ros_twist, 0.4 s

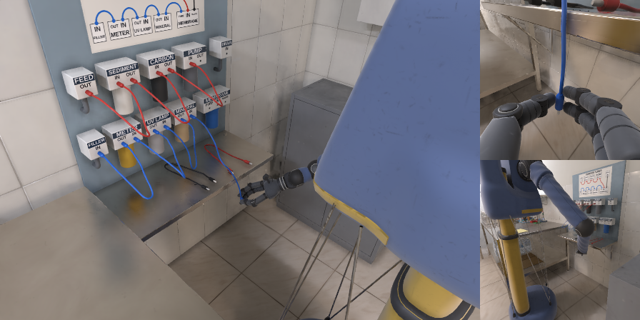R 645 -131 645, 58 67 -47, 76 -65 0, 11, tips 0 -18 177, 15 13 179, -15 16 179. Base. Camera -124 678 1644, 58 -58 -57, -69 -73 4

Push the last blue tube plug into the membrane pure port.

twist: {linear: {x: -0.001, y: -0.001, z: -0.001}, angular: {x: 0.00, y: 0.00, z: 0.00}}
gripper: {position: 0.000}
thumb: {thumb_x: 0.000, thumb_y: 0.030, thumb_z: -0.012}
index: {index_x: 0.000, index_y: -0.014, index_z: -0.010}
middle: {middle_x: 0.000, middle_y: -0.025, middle_z: -0.010}
cmd_vel: {linear: {x: 0.000, y: 0.000}, angular: {z: 0.000}}
